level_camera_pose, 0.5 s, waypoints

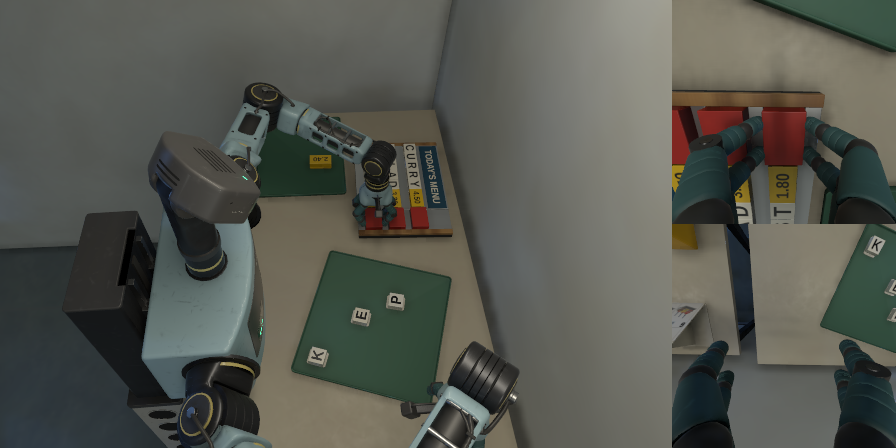R 183 860 245, 0 100 0, -8 0 100, 112, tips 19 -66 131, 19 66 131, -19 66 131, -19 -66 131. L 104 1128 876, 0 100 0, -100 0 -2, 38, tips 19 27 130, 19 -27 131, -19 -27 131, -19 27 131. Base. Camera 1162, 0 80 60, 100 0 0
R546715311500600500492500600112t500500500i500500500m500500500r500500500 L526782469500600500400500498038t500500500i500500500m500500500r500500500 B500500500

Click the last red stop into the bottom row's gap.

L526777469500600500400500498045t500503500i500497500m500497500r500503500
